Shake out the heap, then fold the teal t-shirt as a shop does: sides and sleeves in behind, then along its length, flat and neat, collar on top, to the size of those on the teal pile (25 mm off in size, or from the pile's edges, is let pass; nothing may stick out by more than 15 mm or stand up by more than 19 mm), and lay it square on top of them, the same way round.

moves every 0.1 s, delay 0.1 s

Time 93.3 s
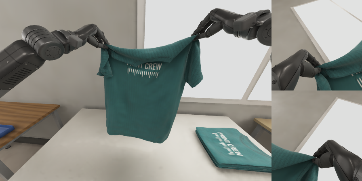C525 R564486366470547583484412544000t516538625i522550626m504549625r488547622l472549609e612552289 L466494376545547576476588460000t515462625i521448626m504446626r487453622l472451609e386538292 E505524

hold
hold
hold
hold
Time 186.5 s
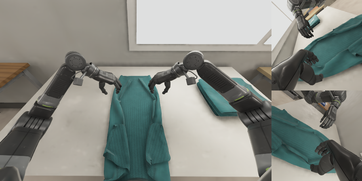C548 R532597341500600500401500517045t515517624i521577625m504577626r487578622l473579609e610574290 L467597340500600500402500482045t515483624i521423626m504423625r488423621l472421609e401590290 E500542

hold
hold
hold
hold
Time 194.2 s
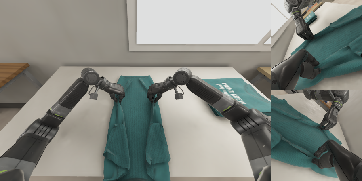C548 R528616339500600500402500518000t517536625i521552626m508550627r487547622l473549610e608583287 L475616338500600500401500483000t515464625i521450626m502451625r488453621l472451609e404599285 E500542

R496499501500500498500 L503500501
R493500502499500497500 L505500502499500503500
R492501503499500497500 L507501502499500504500
R491501503499500497500 L508500503500500504500
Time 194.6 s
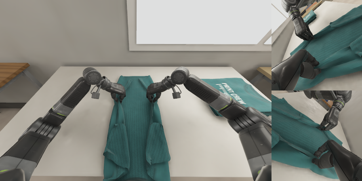C548 R526617340503600499402503518000t517536625i521552626m508550627r487547622l473549610e606583288 L477616339497600499401497483000t515464625i521450626m502451625r488453621l472451609e405598286 E500542

R491500503500500496500 L509501503500500503500
R491500503500500496500 L508501503500500503500
R491500503500500496500 L508501503500500504500
R492501502 L506500502
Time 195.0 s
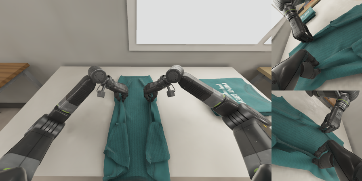C548 R523617341507600499402507518000t517536625i521552626m508550627r487547622l473549610e602583292 L480617340493600499402493483000t515464625i521450626m502451625r488453621l472451609e409597289 E500542

R494500501500500498500 L504500502500500502500
R497500500
L502499499
hold
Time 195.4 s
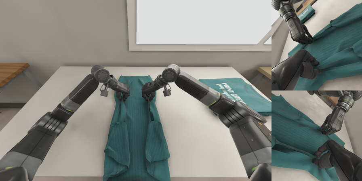C548 R521618342510599499402510518000t517536625i521552626m508550627r487547622l473549610e599582294 L481618341490599499402490483000t515464625i521450626m502451625r488453621l472451609e411597291 E500542

L500499499500500500500
hold
hold
L500499499
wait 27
R501501497500500503500 L499501498500500498500
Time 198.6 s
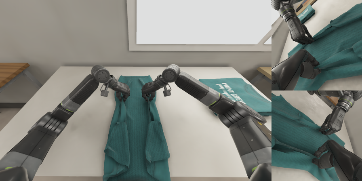C548 R521618342510599499402510518000t517536625i521552626m508550627r487547622l473549610e599582294 L481618341490599498402490483000t515464625i521450626m502451625r488453621l472451609e411597291 E500542

R502503495501500505500 L497504496501500495500
R502505494501500507500 L496505494501500493500
R501505494502500507500 L497505494501499493500
R501504496501500505500 L498503496501500495500
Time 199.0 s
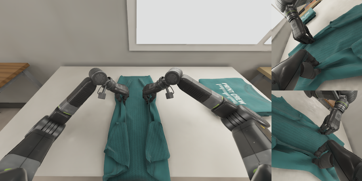C548 R521619340503600500402503518000t517536625i521552626m508550627r487547622l473549610e602584291 L481619340497600499402497483000t515464625i521450626m502451625r488453621l472451609e409599288 E500542

R501501498
hold
hold
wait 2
Rt502532485i498485493m496491494r500503500l499503500 Lt504469486i498516492m502505496r499496501l499497500
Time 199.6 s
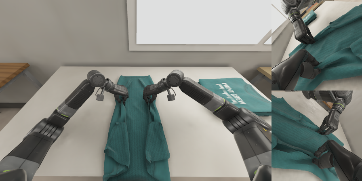C548 R521620340500600500402500518000t517536625i521552626m508550627r487547622l473549610e603586289 L481620339500600500401500483000t515464625i521450626m502451625r488453621l472451609e408600286 E500542

Rt500510495i500503500m496505498r499514501l496513501 Lt501490495i499498499m501492499r499486502l498486502
Rt499487499i501517500m497521499r499524501l498523501 Lt500512500i500479501m501478501r499475501l499474501
Rt500479500i503520500m500521500r500525501l501526500 Lt500521500i500478500m501479500r500476500l501474499
Rt499474500i501519499m500516499r501514499 Lt500525501i500480499m501483500r501484499
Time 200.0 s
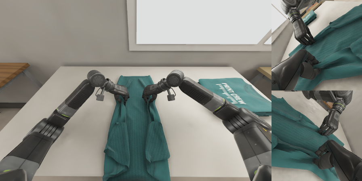C548 R521620340500600500402500518004t516538623i520558626m504557626r486560623l470561611e603586289 L481620339500600500401500483004t515462623i521444626m503442625r487440623l470438611e408600286 E500542

Rt500487500i501512499m500510499r501508498 Lt500513500i500488499m501490500r501491499
Rt500496500i500505499r501504499l501503499 Lt500504500i500494500
Lt500499500i500498500l501499500
hold
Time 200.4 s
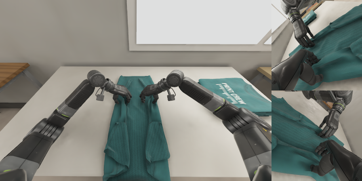C548 R521620340500600500402500518045t515516624i521576625m504575625r487575622l472578610e603586289 L481620339500600500401500483045t515484624i521424625m504425625r488424622l472421609e408600286 E500542

hold
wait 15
R500492499 L500492499
R500484499e501491504 L500484500500499500500
R500474500500503500500e502486506 L499474501500496500500
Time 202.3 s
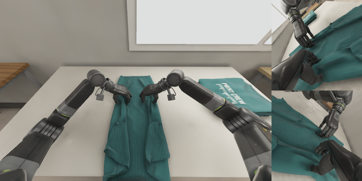C548 R521619340500600500402500518046t515516625i521577625m504577625r488577622l473579609e603586289 L481619339500600500401500483045t515483624i521423625m504423625r488422622l473421609e408600286 E500542

R502470502500507500500 L498469502500493500500
R506469508500511500500 L493468508500489500500
R511471514500514500500 L488470515500486500500
R515476520500515500500 L484476521500485500500
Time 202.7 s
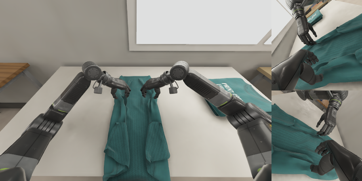C548 R523608342500600500404500529046t515516625i521577625m504577625r488577622l473579609e605580291 L479607342500600500404500472045t515483624i521423625m504423625r488422622l473421609e407596290 E500542

R517480523500515500500 L482481524500486500500
R516486521500511500500 L484486521500489500500
R512490515500508500500 L488491516500492500500
R507495508 L493495508
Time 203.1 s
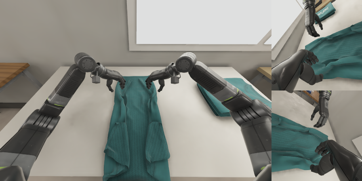C548 R529601351500600500411500545046t515516625i521577625m504577625r488577622l473579609e606576292 L473601351500600499410500455045t515483624i521423625m504423625r488422622l473421609e406591292 E500542

hold
L499498499501500500500
L500499499
hold
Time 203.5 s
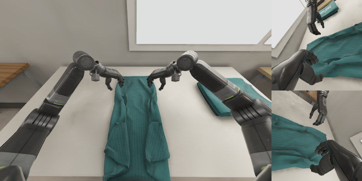C548 R530600352500600500412500547046t515516625i521577625m504577625r488577622l473579609e606575292 L471600352500600500412500453045t515483624i521423625m504423625r488422622l473421609e406590293 E500542

R499499502500501500500 L501499502500499500500
R497499508500502500500 L503499508500498500500
R493500516500504500500 L505500516500496500500
R490502524501506500500 L507503524500494500500
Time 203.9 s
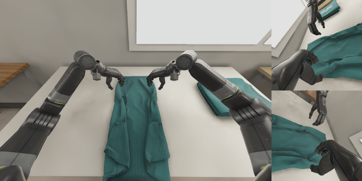C548 R529600354500600500413500549046t515516625i521577625m504577625r488577622l473579609e605575293 L472600355500600500412500452045t515483624i521423625m504423625r488422622l473421609e407590293 E500542

R489504528501508499500 L509505528500492500500
R489506529500508499500 L509507530500491500500
R489509528500509500500 L509509528501491500500
R490512527501510500500 L508512527501490500500
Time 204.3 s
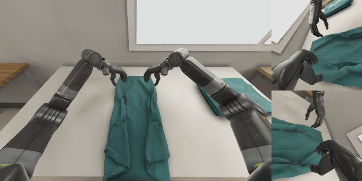C548 R525602366501600499418501558046t515516625i521577625m504577625r488577622l473579609e598575298 L475603366500600499418500442045t515483624i521423625m504423625r488422622l473421609e413588298 E500542

R491516525501511500500 L508516524501490501500
R492520522501511500500 L507520522501489501500
R493524518501509500500 L506524518501491500500
R495528513501505500500 L504528513
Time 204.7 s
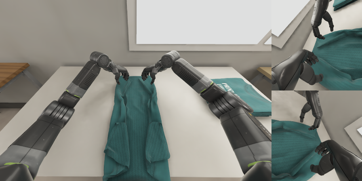C548 R522610376500600500428500569046t515516625i521577625m504577625r488577622l473579609e590577302 L478610376500600500427499431045t515483624i521423625m504423625r488422622l473421609e420588300 E500542

R497526508 L502526508501498500500
R499522503 L501521504
R499513502e497503500 L501513502
R500506503 L501505502
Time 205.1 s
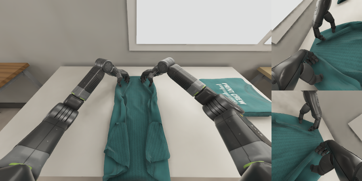C548 R521619379500600500429500571046t515516625i521577625m504577625r488577622l473579609e586581302 L479619379500600500429500429045t515483624i521423625m504423625r488422622l473421609e423591299 E500542

R500500504 L500501503500500500500
R500499506 L499500506
R500499508t500501500 L499500508
R500499509 L500500509
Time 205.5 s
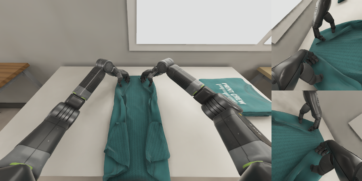C548 R521621381500600500429500571046t515516625i521577625m504577625r488577622l473579609e585580303 L479620382500600500429500429045t515483624i521423625m504424625r488422622l473421609e424591300 E500542

R500499508 L500500508
R500499508 L500500507
R500499508 L500500508
R499499508i500500501 L500500508m500499500
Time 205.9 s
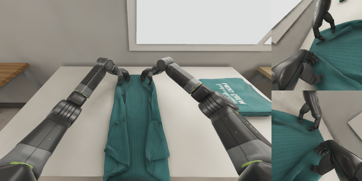C548 R521621385500600500429500571046t515517625i521577625m504577625r488577622l473579609e582579304 L480620385500600500429500429045t515483624i521424625m504424625r488422622l473421609e426589302 E500542

R500499508 L500500508m499498500
R500499506m499500501 L500500506i501499501
R500499503
L499500501
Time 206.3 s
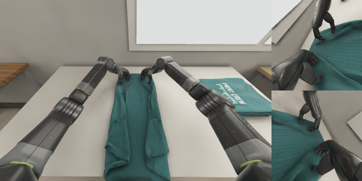C548 R521621388500600500429500571045t515517625i521577626m504577625r488577622l473579609e579578306 L480620388500600500429500429045t515483624i521423626m504423625r488422622l473421609e429587304 E500542

Li500499500m500499501
Ri501500499m501500499
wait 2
Ri500501500 Li499499500m501499501
Rt500500499
hold
Lm500499500
L500499498t500499501
